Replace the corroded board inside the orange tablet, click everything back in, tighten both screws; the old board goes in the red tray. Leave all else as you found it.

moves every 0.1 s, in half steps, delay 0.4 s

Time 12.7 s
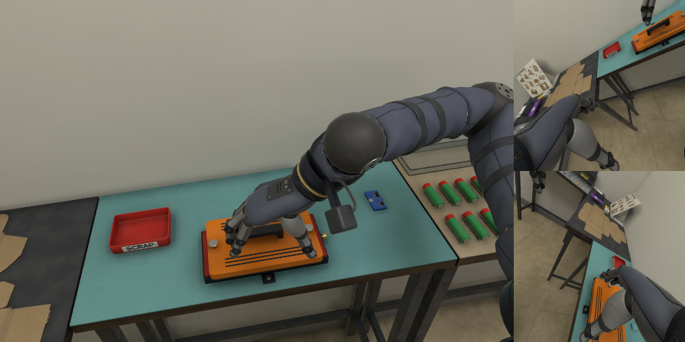C540 R499617342500600500401500511096t515488623i521606624m504606625r487607622l472604602e589587384 L452617260500600500553500415096t515512623i521394624m504394625r487393622l472396602e450587161

R502502501500502500500 L501500504 B517499439
B519499431
R502500501 B520499426
B520499424
B521499423
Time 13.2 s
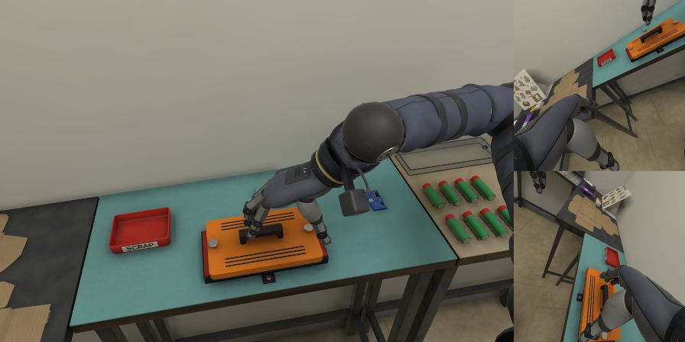C540 R507616351500600500403500522096t515488623i521606624m504606625r487607622l472604602e601587382 L451617275500600500543500410096t515512623i521394624m504394625r487393622l472396602e438587177

B521499425
B519499429
B517499436
B515499446
R500498498 B512499458
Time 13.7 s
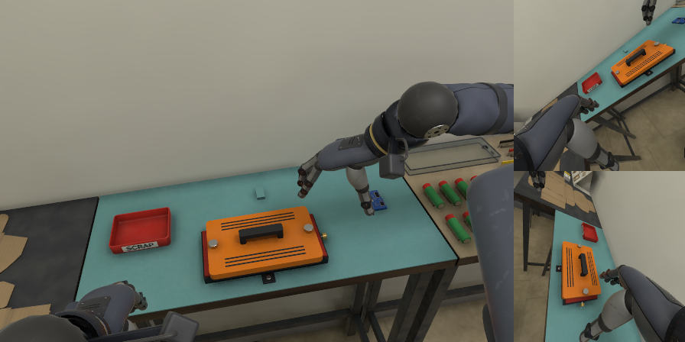C540 R530617369500600500412500548096t515488623i521606624m504606625r487607622l472604602e629587374 L455617310500600500517500401096t515512623i521394624m504394625r487393622l472396602e416587220

B508500470
R498500499 B505500483
R497498497500498500500 L497500495
L497500497
hold
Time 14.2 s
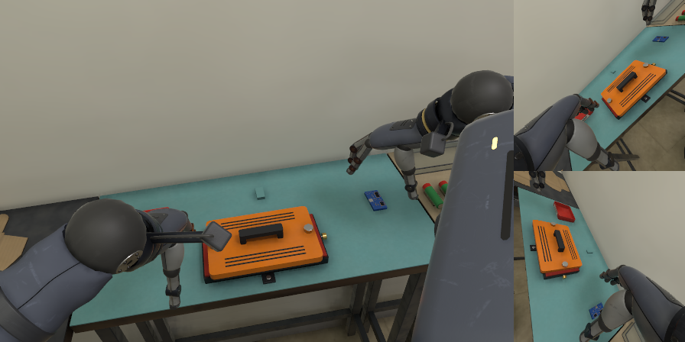C540 R551617379500600500425500567096t515488623i521606624m504606625r487607622l472604602e648587362 L466617338500600500495500400096t515512623i521394624m504394625r487393622l472396602e407587259

R500500500
hold
hold
hold
hold
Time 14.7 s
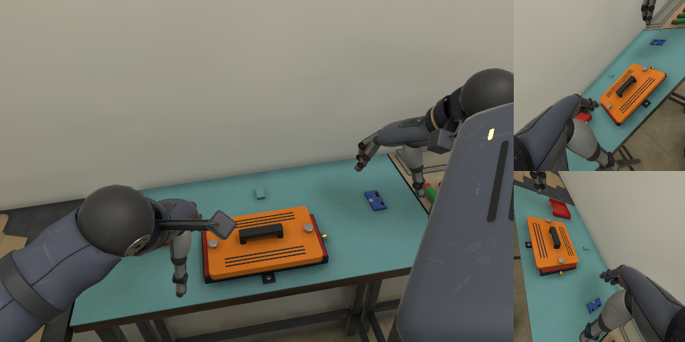C540 R554616380500600500427500568096t515488623i521606624m504606625r487607622l472604602e651587360 L467617341500600500492500400096t515512623i521394624m504394625r487393622l472396602e406587264

Lr500501500
Li501500500m501500500r500518501l500505503
Li502500500r501547490l503533506
Li502500500m502500500r502562461l507560489
Lr502543450l507556460
Lr501516459l502527455
Ll501505473
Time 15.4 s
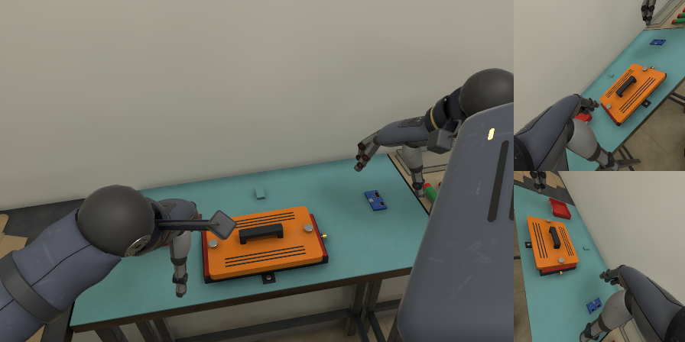C540 R553616380500600500427500568096t515488623i521606624m504606625r487607622l472604602e650587360 L467617341500600500492500400096t515512623i521394624m504394625r487395622l472396602e406587264

Lr501500494
Lr501500498l501500498
Rr500499500 Ll501500498
Ri501500500m501500500r500482501l500494503 Lr500500499
Ri502500500r501452490l503467506 Ll500500498
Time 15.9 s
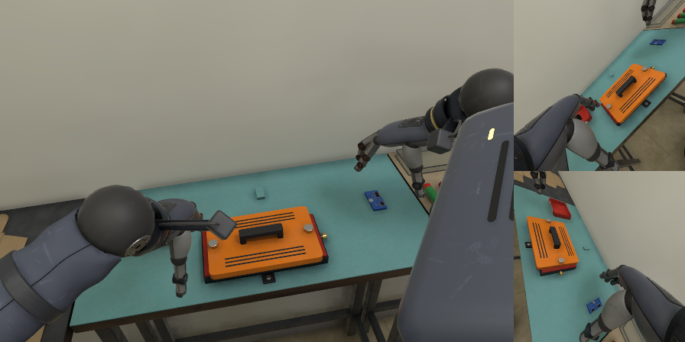C540 R553616380500600500427500568096t515488623i521606624m504606625r487607622l472604602e650587360 L467617341500600500492500400096t515512623i523394624m506394625r489460568l478461564e406587264

Ri502500500m502500500r502438461l507441489
Rr502458450l507445460
Rr501484463l502472456
Rr501498482l501496471
Rl501501490
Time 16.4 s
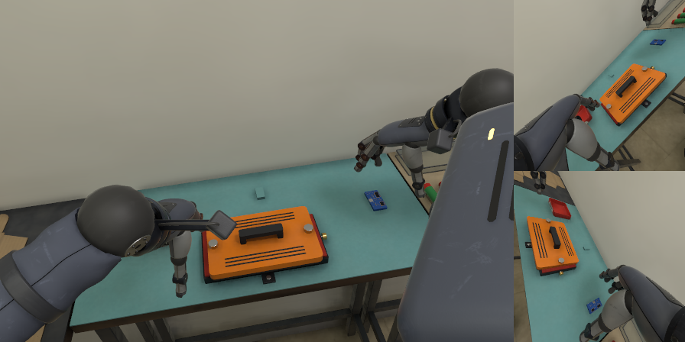C540 R554616380500600500427500568096t515488623i523605624m505606625r488569617l474581609e650587360 L467617341500600500492500400096t515512623i523394624m506394625r490460566l479462561e406587264

R500500500500502500500t500503501i500494501m500497500r500500495l501500496 L500500500500502500500t500497501i500506501m500503500
R491504498500518500500t500511501i500485501m500488500 L501504506500524500500t500489501i500515501m500512500
R483508496500536500500t500512501i501486501m500488500 L502508510500550500500t500488501i501514501m500512500
R474510496500546500500t500512500i501489500m500488500 L500512516500562500500t500488500i501511500m500512500
R468512495500548500500t500511500i500489500m500488500 L501514520502564500500t500489500i500511500m500512500
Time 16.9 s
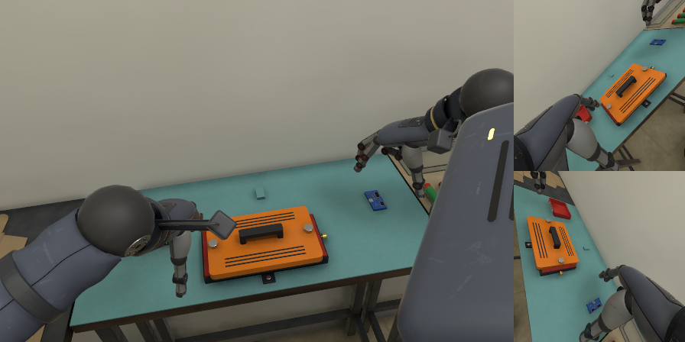C540 R554616380500600500427500568096t515488623i523605624m506606625r490540568l479539561e651587360 L467617341500600500492500400096t515512623i523395624m506394625r490460566l479462560e406587264

R464516494500548500500t500513500i500489500m500488500 L503516522502566500500t500487500i500511500m500512500
R464518494500548500500t500513500i500489500m500488500 L504518524500566500500t500487500i500511500m500512500
R461518493500548500500t500511500i500488500m500488500e411472542 L504518526500564500500t500489500i500512500m500512500
R461516493500548500500t500510500i500493500m500488500e406472537 L505520528500564500500t500490500i500507500m500512500e508508552
R461516493500548500500t500509500i500494500m500495500e404472529 L505520528502566500500t500491500i500506500m500505500
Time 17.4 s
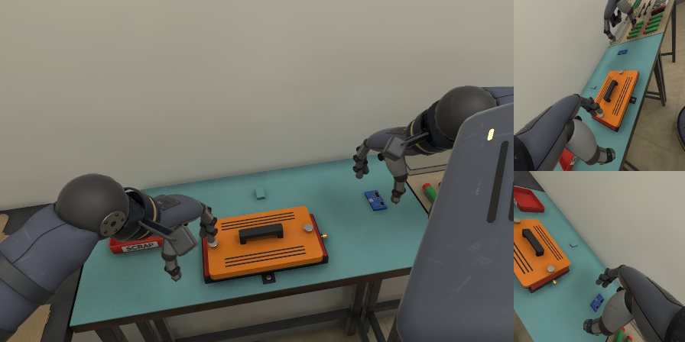C540 R548619379500600500455500589064t515506624i524584626m506587625r490540566l479539560e641583367 L468619345500600500447500415064t515494624i524416626m506413625r490460566l479462560e406591264

R461518493500548500500t500503500m500495500e406460518 L504520526502566500500t500497500m500505500
R461518493500546500500t500503500e409446505 L504520526500566500500t500497500
R461516493500546500500t500502499i500497499m500498499e411442497 L504518526500566500500t500498499i500503499m500502499l500499499
R461516493500548500500t500510498i499495499m500495499r500501498l500500498e411444488 L505518528500564502500t501491498i499505499m500504499r500500498l500499498
R461516493500548500500t500502500i500499500m500499500r500501500l500500499e411448482 L505520528500564502500t500498500i500501500m500501500r499500500l500500499
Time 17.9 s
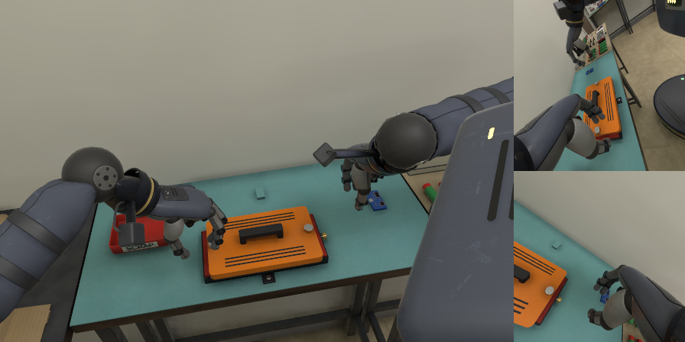C540 R538624377500600500498500600033t515523625i524570626m506572625r490540566l479539560e617577378 L469624352501600500408501460033t515477625i524430626m506429625r490460566l479462560e407594276

R461516493498548500500t500505499i500498499m500497499r500501499l500500499e414452477 L505518528500564500500t500495499i500502499m500503499r500500499l500500499
R461516493498548500500t500496501i500503500m500502500r500500501l500500501e415456473 L505514528502566500500t499503501i500497500m500498500r500500501l500500501
R463514492500548500500t500497501m500502501e419466472 L506512525502566501500m500498501
R466512494500548500500e429488480 L506512523500564502500
R470512495500548500500 L504512518500564502500e544490557
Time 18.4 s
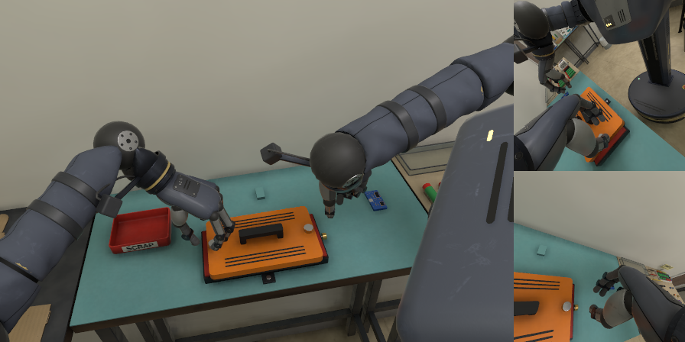C540 R527628375500600500540500591023t515528624i523566625m506567625r490540565l479539559e593562376 L470630359500600500402500519024t516472624i523434625m506433625r490460565l478461559e414597296

R479516497500546500500e448508490 L503512514500564502500e542470548
R487516497500546500500e459498483 L502512508500564502500e538452538
R493514497500544500500e471502488 L501510504500562500500e536450530
R498506499500530500500e485504497 L500504500500542500500e523466519
R500504500
